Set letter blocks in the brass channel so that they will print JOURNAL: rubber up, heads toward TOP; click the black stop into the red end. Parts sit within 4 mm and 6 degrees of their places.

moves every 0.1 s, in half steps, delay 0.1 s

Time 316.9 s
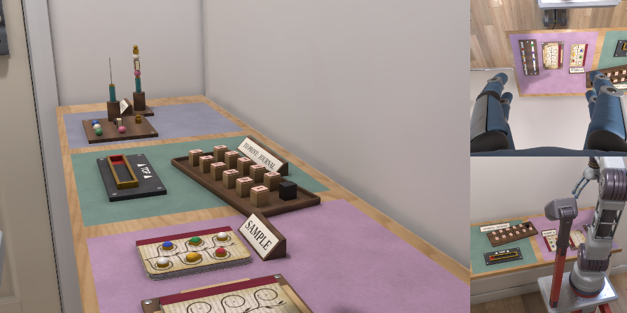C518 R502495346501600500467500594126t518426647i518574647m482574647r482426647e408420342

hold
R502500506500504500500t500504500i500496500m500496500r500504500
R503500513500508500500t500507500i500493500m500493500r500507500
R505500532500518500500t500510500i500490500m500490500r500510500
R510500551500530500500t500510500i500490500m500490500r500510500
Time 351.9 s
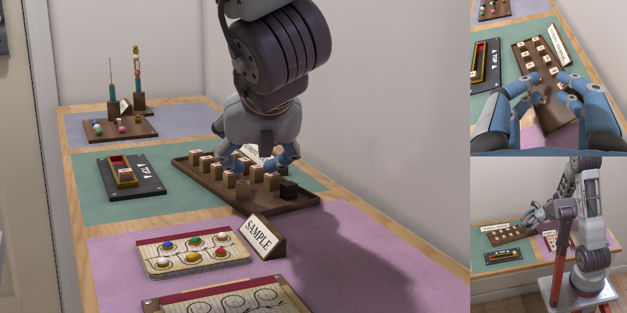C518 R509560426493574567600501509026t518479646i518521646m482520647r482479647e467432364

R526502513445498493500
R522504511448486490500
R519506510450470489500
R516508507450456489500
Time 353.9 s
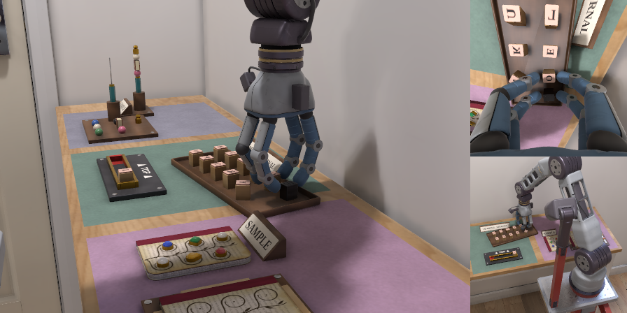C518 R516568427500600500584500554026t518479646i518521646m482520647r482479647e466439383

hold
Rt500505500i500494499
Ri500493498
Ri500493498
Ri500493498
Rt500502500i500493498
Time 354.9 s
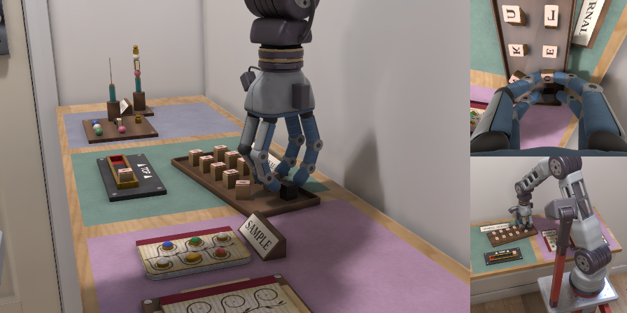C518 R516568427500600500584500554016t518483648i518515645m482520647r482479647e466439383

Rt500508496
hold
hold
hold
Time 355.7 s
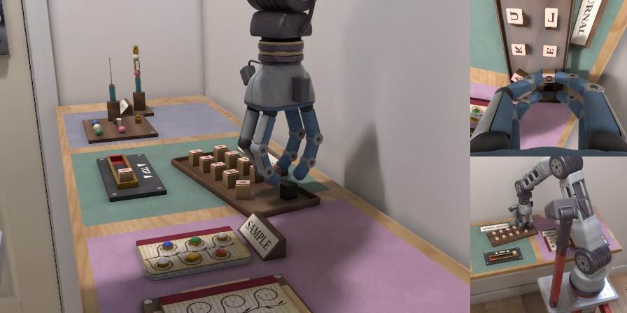C518 R516564427500600500584500554016t518485646i518517645m482520647r482479647e464437381

R439464508500508500500
R408480513500512500500
R380492518500514500500
R367498518500516500500
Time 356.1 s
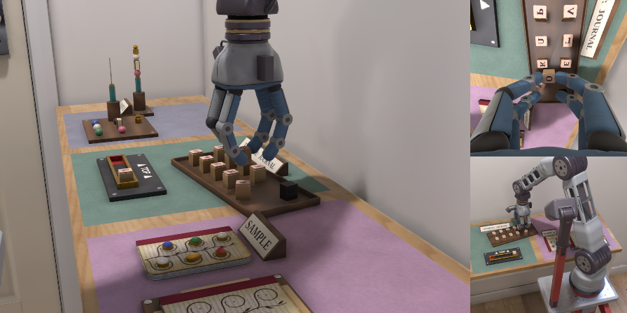C518 R499559430500600500588500548016t518485646i518517645m482520647r482479647e453431379

R360500518500516500500
R362500517498518501500
R372502517500516503500
R386506515501514502500
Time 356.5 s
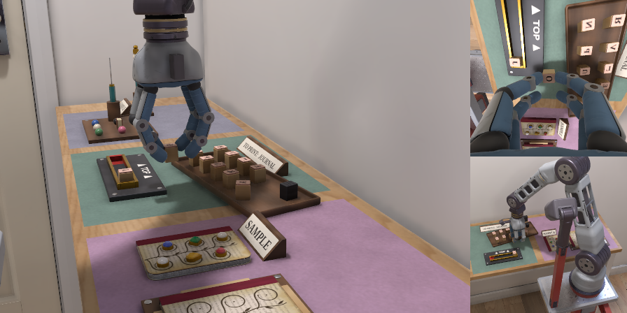C518 R472559434500600500593500537016t518485646i518517645m482520647r482479647e440427377

R421516510501510502500
R454524507
R483526504
R494518502
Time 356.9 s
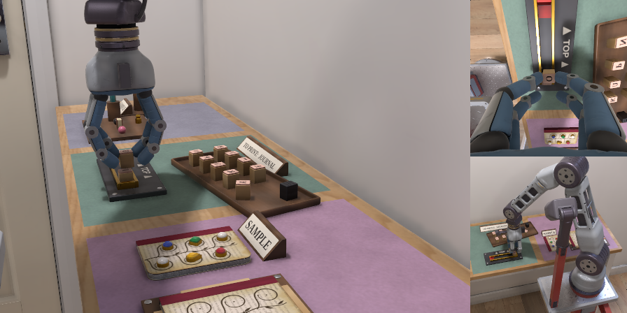C518 R460563435500600500594500533016t518485646i518517645m482520647r482479647e436427379

R500510500
hold
hold
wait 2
R499502498500502500500
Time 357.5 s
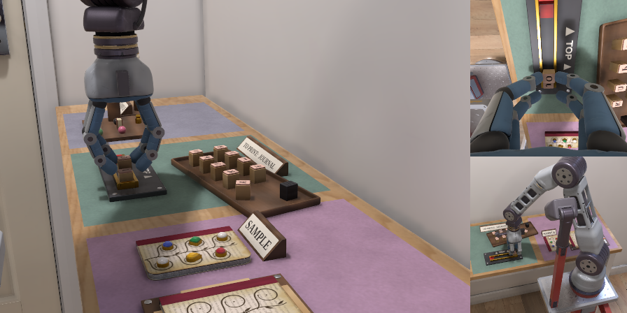C518 R460564435500600500594500533016t518485646i518517645m482520647r482479647e437428380

R499504498
hold
R500506500
R500508500
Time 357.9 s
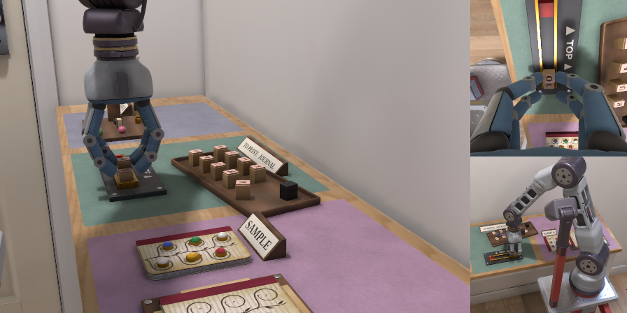C518 R460565435500600500595500532016t518485646i518517645m482520647r482479647e437428381

R500512500
R500510497
R502508496
R502506496
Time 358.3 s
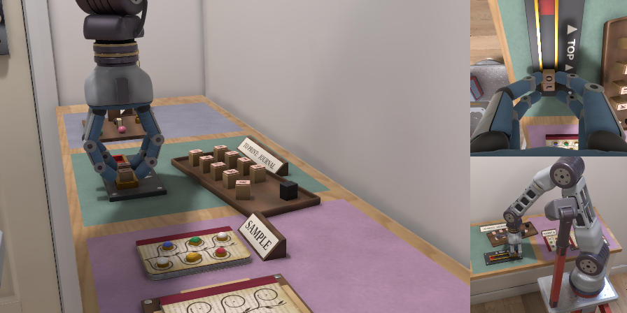C518 R460567435500600500595500532016t518485646i518517645m482520647r482479647e438429382

R502504496
hold
hold
hold
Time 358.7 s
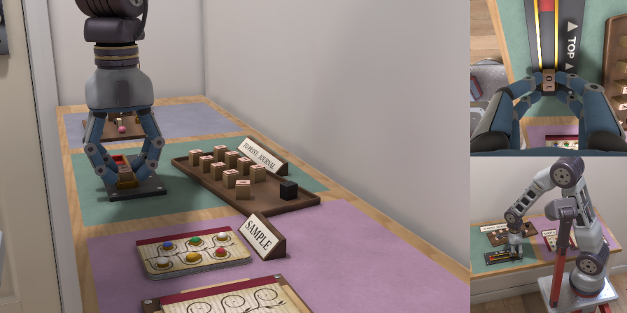C518 R461567434500600500595500532016t518485646i518517645m482520647r482479647e438429382

Rt500494500i500503500m500501500
Rt500495499i500503499
hold
Rt500497500i500504500
Ri500503502
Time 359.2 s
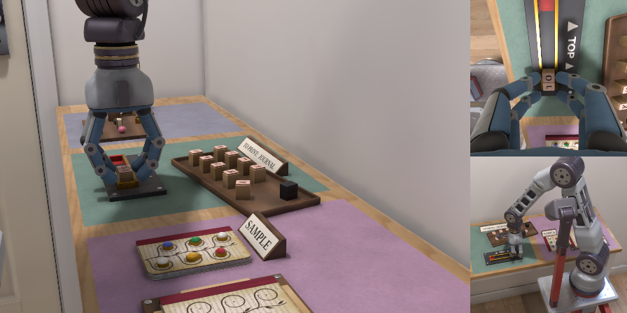C518 R461567434500600500595500532023t518480645i518519644m482521647r482479647e438429382

Rt500499501i500501501
Ri500500501
hold
Ri500500501
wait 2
R500492500
R503484500499498498500
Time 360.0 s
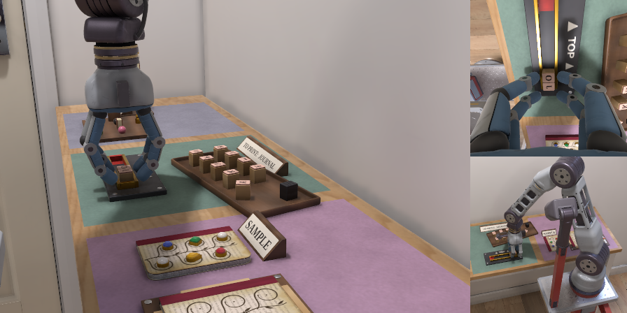C518 R461567434500600500595500532027t518479646i518522647m482521647r482479647e438429382

R517474505
R538470508500494500500
R573476510500490500500
R601488513500484500500
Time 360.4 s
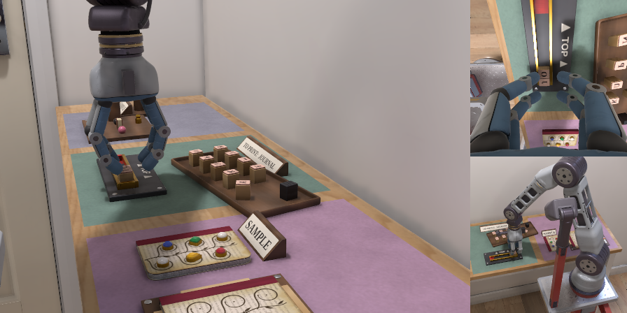C518 R465562435500600500594500535027t518479646i518522647m482521647r482479647e439428379

R620498518500482500500
R622502517500482500500
R602508515500486500500
R576512511500488500500
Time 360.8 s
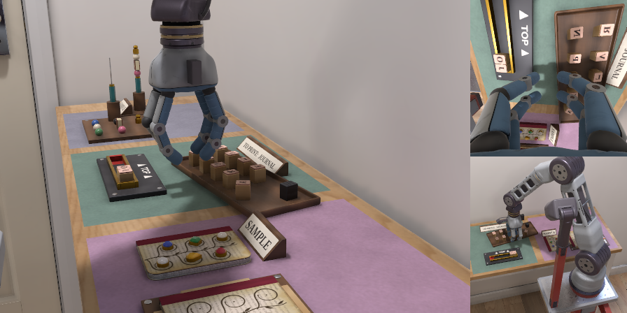C518 R489561438500600500589500546027t518479646i518522647m482521647r482479647e451433384

R542512507
R518510503
hold
R500502500
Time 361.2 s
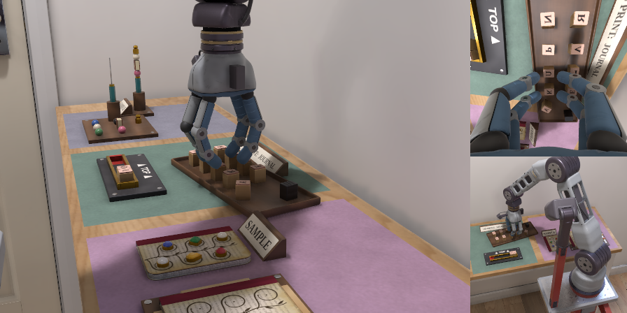C518 R497564439500600500587500549026t518479646i518522647m482521647r482479647e455435386

hold
hold
R498508501
R498516501500502500500
R498524501
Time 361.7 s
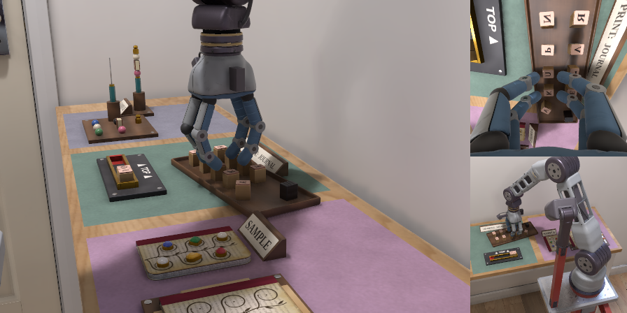C518 R497565439500600500587500549026t518479646i518522647m482521647r482479647e455435387

R500522500
R500516500
hold
hold
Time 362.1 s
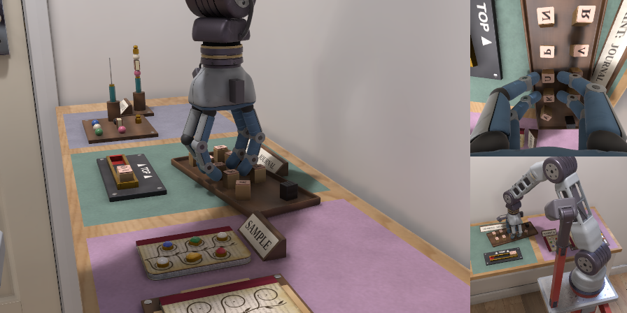C518 R496568439500600500587500548026t518479646i518522647m482521647r482479647e456437388

hold
Rt500505500i500495499
Ri500493498
Ri500493498
Ri500493498
Rt500502500i500493498
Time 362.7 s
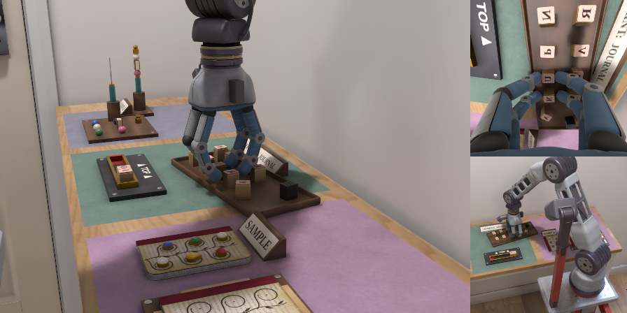C518 R496568439500600500587500548018t518483647i518516645m482521647r482479647e456437388

Rt500503500
Rt500505500
Rt500506499i500495498
Rt500507498
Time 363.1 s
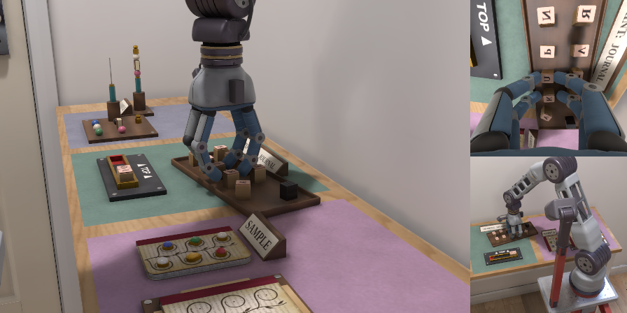C518 R496568439500600500587500548016t518483648i518515645m482521647r482479647e456437388

Rt500507497
hold
hold
R500488500
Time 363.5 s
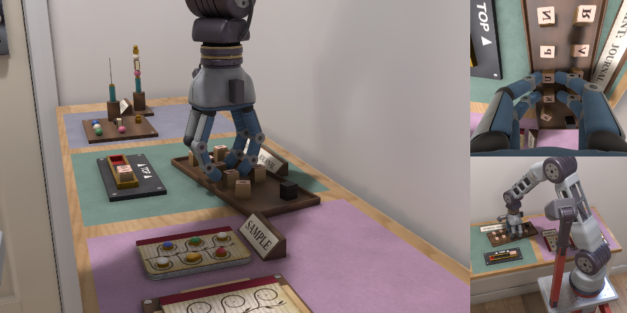C518 R496568439500600500587500548016t518485647i518516645m482521647r482479647e456437388

R500472500500500497500
R497456500500492497500
R494452502500478500500
R485464507498448501500
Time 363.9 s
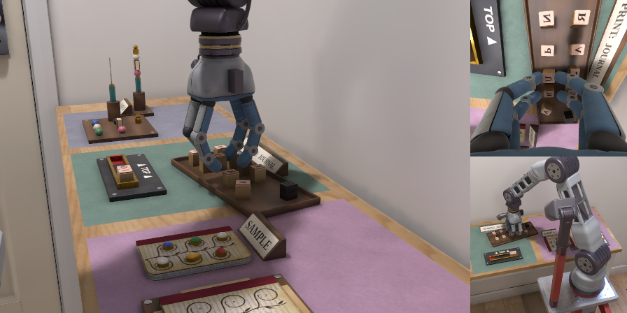C518 R496562439501600500586499551016t518485647i518517645m482521647r482479647e453434385

R475480510498420501500
R465494513500396500500
R460498514501384502500
R455500518500378503500
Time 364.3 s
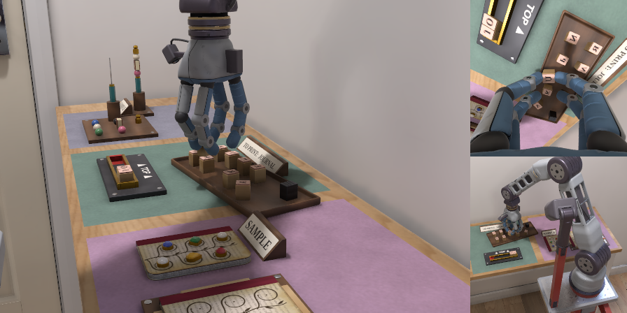C518 R491558441501600500544499590016t518485647i518517645m482521647r482479647e449432384

R451500519498378501500
R447500520500378500500
R444500517500378500500
R440500515500376503500
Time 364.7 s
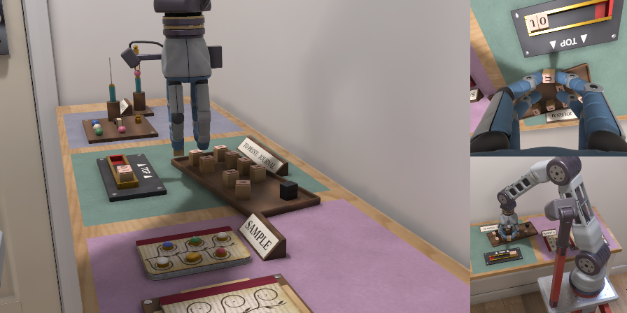C518 R481558445501600500462500592016t518485647i518517645m482521647r482479647e445431385

R437500515500376503500
R435500512500378503500
R432500509500380500500
R436502503500386500500
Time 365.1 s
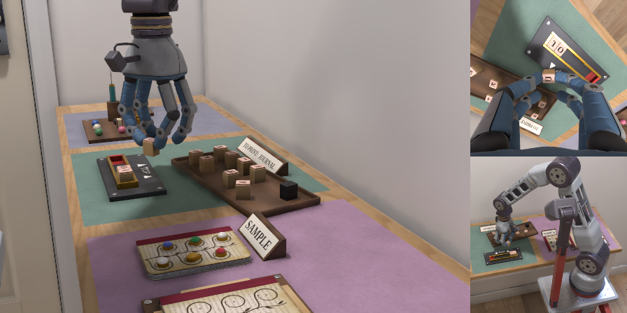C518 R468558448500600500405500533016t518485647i518517645m482521647r482479647e439430385

R443504503500398500500
R462516500498428501500
R476524499500460503500
R492526499500484503500
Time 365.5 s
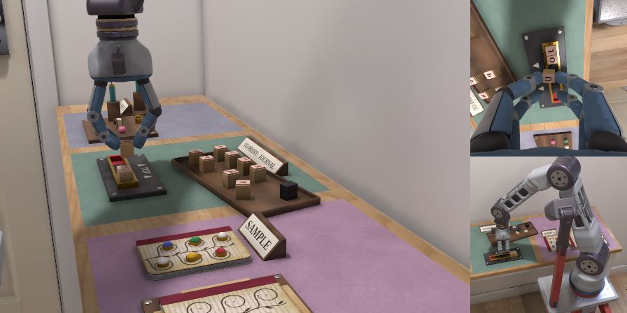C518 R458561448501600500404501472016t518485647i518517645m482521647r482479647e436430387

R497520500500494500500
R500512500
hold
hold
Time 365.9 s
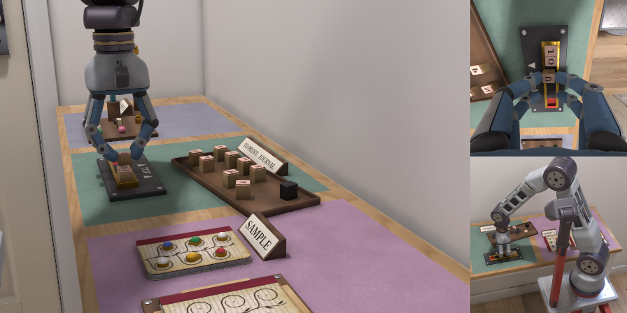C518 R457564448501600500405500467016t518485647i518517645m482521647r482479647e436431388

hold
R497500500
R494500499500498500500
hold
R499500498
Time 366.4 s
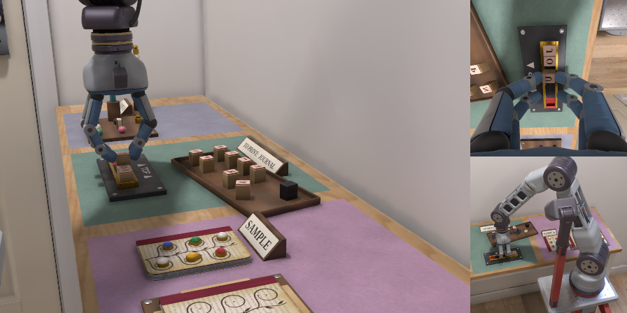C518 R456564448501600500406501467016t518485647i518517645m482521647r482479647e436431388

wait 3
R500502500
R500506500
R499510498
R499510498
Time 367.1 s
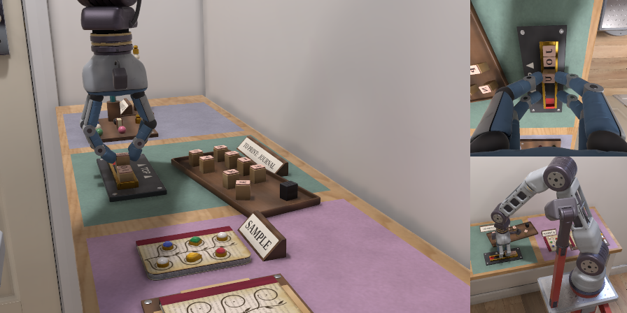C518 R456565448501600500406500467016t518485647i518517645m482521647r482479647e436431389

R500510497
R502510496
R502510493
R501508492
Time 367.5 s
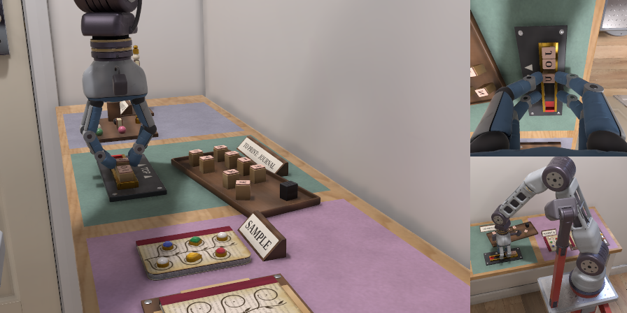C518 R456567447501600500406500467016t518485647i518517645m482521647r482479647e436432390

hold
R500502497
hold
hold
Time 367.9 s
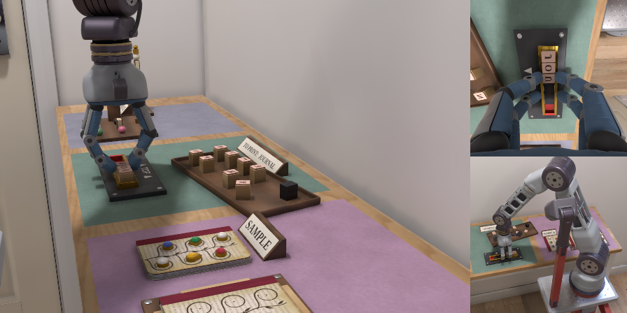C518 R457568446501600500406501467016t518485647i518517645m482521647r482479647e437432390

Rt500495499i500503499
Rt500496498
Rt500496498
Rt500495500i500505501
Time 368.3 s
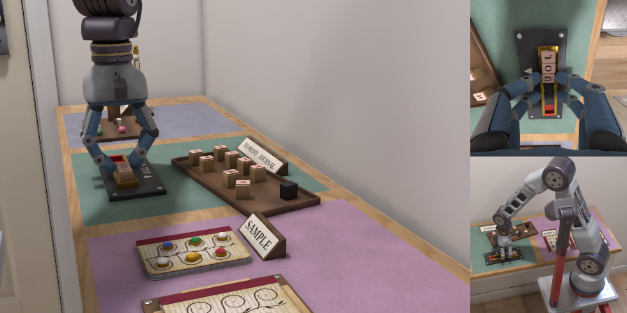C518 R457568446501600500406500467022t518481645i518519645m482521647r482479647e437432390

Rt500497502i500503502
Rt500499502i500501501
Ri500500501
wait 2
R500492500
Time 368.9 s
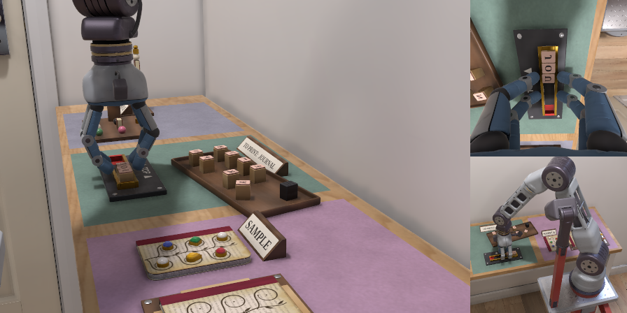C518 R457568446501600500406500467027t518479647i518522646m482521647r482479647e437432390

R503482500
R513470507501498502500
R528466519501496502500
R553474537500494500500
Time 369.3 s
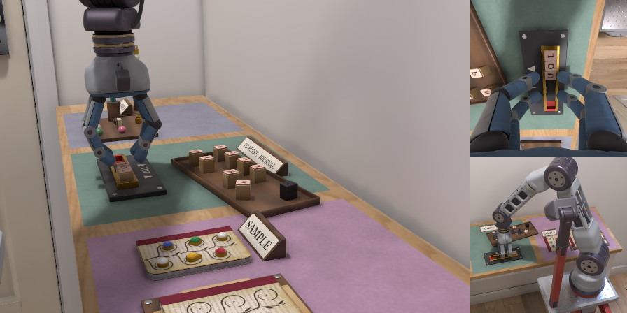C518 R459563448500600500406500466027t518479647i518522646m482521647r482479647e437431387

R573488552500492500500
R589498562500490500500
R593500564500490500500
R596502564500490500500
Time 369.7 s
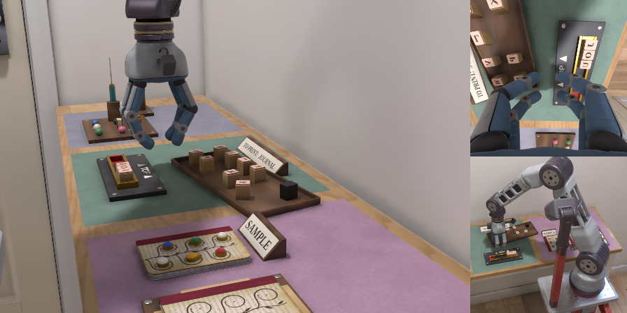C518 R475561459500600500408500460027t518479647i518522646m482521647r482479647e445436394

R590502560500490500500
R576508552502492499500
R556512537502494499500
R530512522
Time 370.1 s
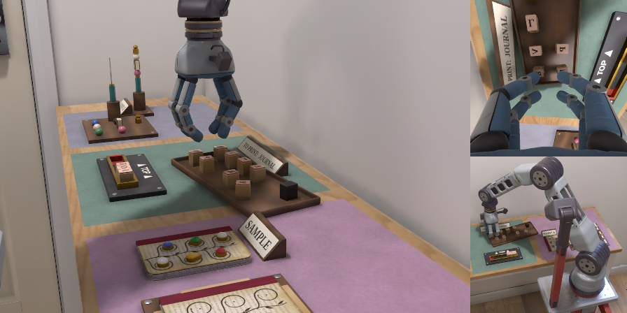C518 R491562469500600500411500455027t518479647i518522646m482521647r482479647e454444402

R512510508
R501506502
hold
hold
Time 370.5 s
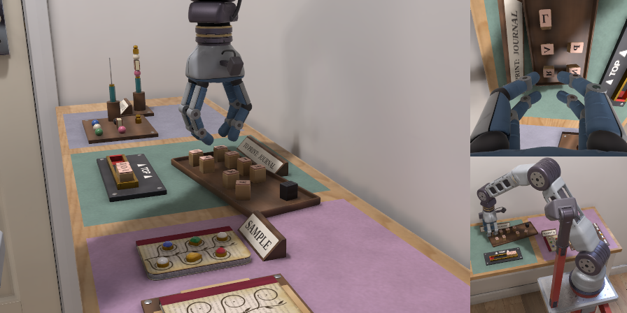C518 R493564470500600500411500454027t518479647i518522646m482521647r482479647e455446403

R499508498499500498500
R500516497
R500522497
R502522499
R500516500
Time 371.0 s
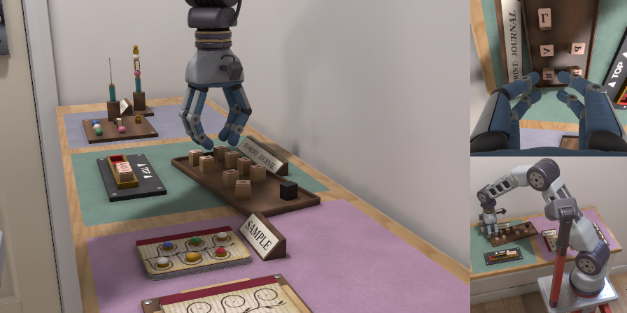C518 R493567470501600500411500454027t518479647i518522646m482521647r482479647e455447405

hold
hold
Rt500505500i500497501
Ri500493498
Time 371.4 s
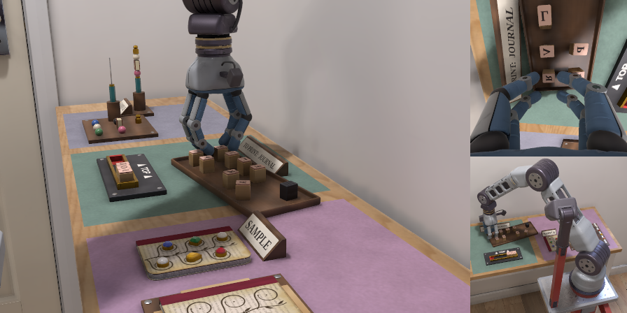C518 R493568470501600500411500454025t518480647i518521647m482521647r482479647e455447405

hold
Ri500493498
Rt500502500i500493498
Rt500503499i500493498
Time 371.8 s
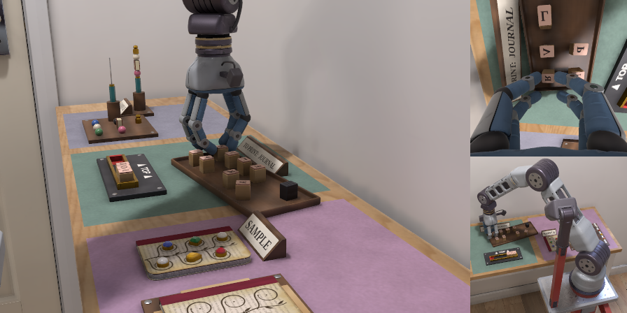C518 R493568470501600500411500454017t518482647i518515645m482521647r482479647e455447405

Rt500504499
Rt500506498
Rt500507497
Rt500508497
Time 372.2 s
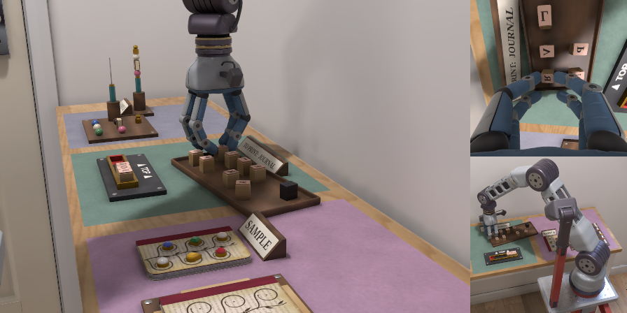C518 R493568470501600500411500454016t518483647i518515645m482521647r482479647e455447405

hold
hold
R500488500
R500474500500502500500
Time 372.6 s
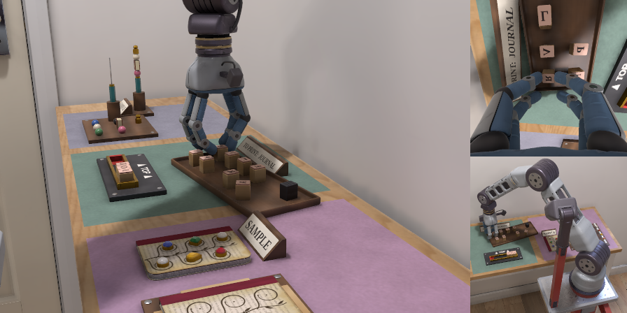C518 R493568470500600500411500454016t518484646i518516645m482521647r482479647e455447405

R497456500500510500500
R495452497500522500500
R488462492500550500500
R481482487500578500500
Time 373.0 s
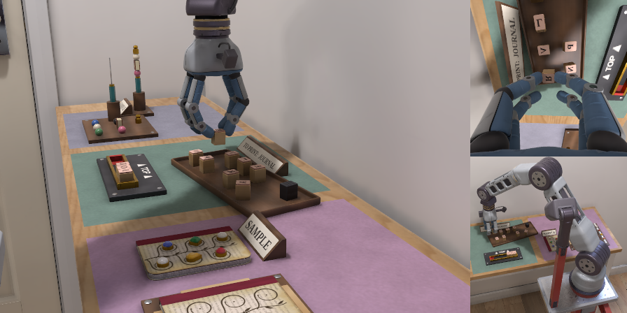C518 R492559469500600500405500469016t518484646i518516645m482521647r482479647e453443401

R474494480500600500500
R470498476500612500500
R469498471500618500500
R466500468500620500500
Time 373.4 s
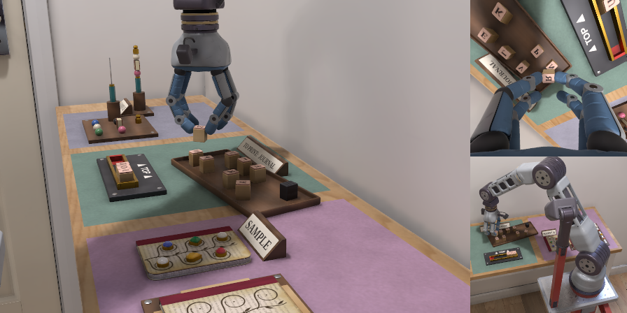C518 R486558465500600500409500542016t518484646i518516645m482521647r482479647e450440398

R465500464499620498500
R463500461499618498500
R460500460500618500500
R456500459500618500500
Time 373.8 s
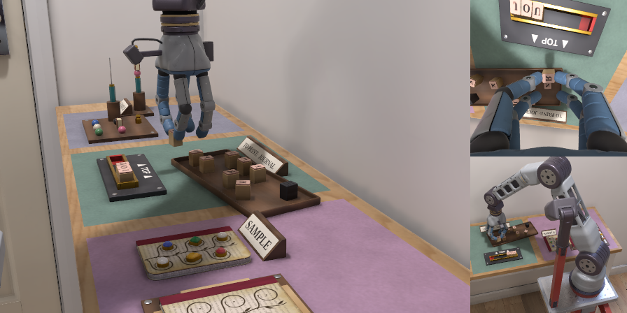C518 R478558457500600500468500595016t518484646i518516645m482521647r482479647e445435392

R452500459500620500500
R449498459499620498500
R446500459500620500500
R443500461500618500500
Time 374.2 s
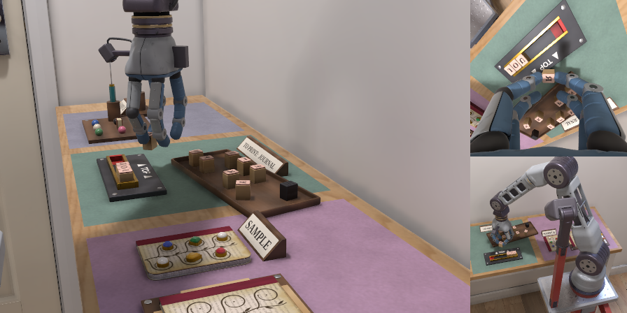C518 R468558449500600500548500588016t518484646i518516645m482521647r482479647e440431386

R445502467500610500500
R450504474500598500500
R464514481500570500500
R478524489500540500500
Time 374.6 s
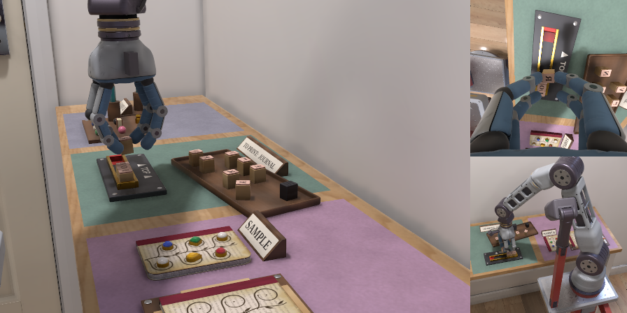C518 R458560443500600500592500540016t518484646i518516645m482521647r482479647e435428382

R492526496498518501500
R497520500
hold
R500504500
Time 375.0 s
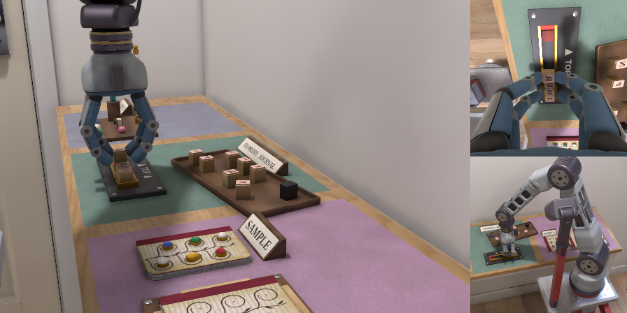C518 R457564443500600500595500532016t518484646i518516645m482521647r482479647e436430385

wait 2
R502502499
R503504500500496500500
R503508500
R500510500
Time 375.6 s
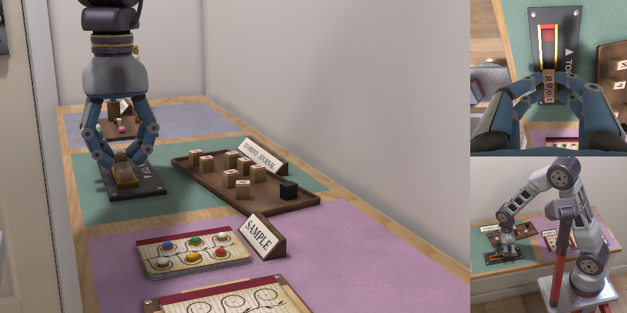C518 R458565443500600500594500534016t518484646i518516645m482521647r482479647e436430386

R500512497
R502510496
R503510495
R502506496
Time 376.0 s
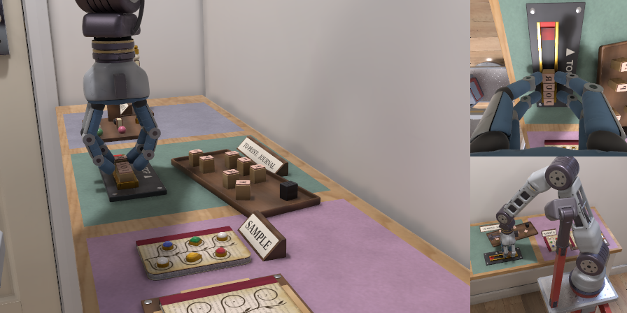C518 R458567442500600500594500534016t518484646i518516646m482521647r482479647e437431387

R502504496
hold
hold
hold
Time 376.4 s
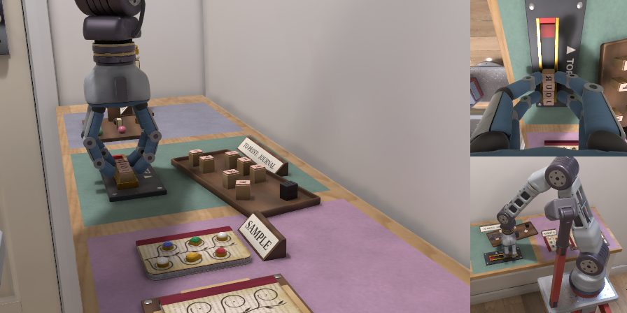C518 R458567442500600500594500534016t518484646i518516646m482521647r482479647e437431387

Rt500494500i500503500
Rt500495499i500503499
hold
Rt500497500i500504500
Rt500499501i500503501
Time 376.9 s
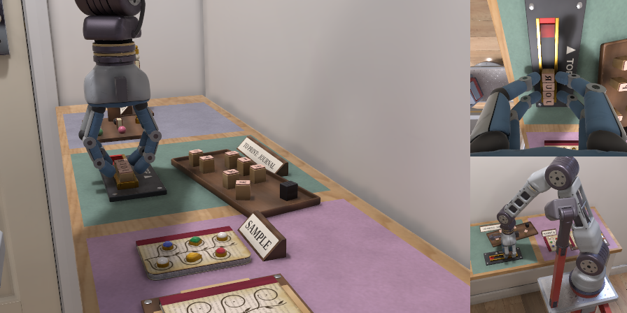C518 R458567442500600500594500534024t518479646i518519645m482521647r482479647e437431387

Ri500502501
hold
Ri500500501
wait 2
R500492500502500499500
R501484502
R513474507502498499500
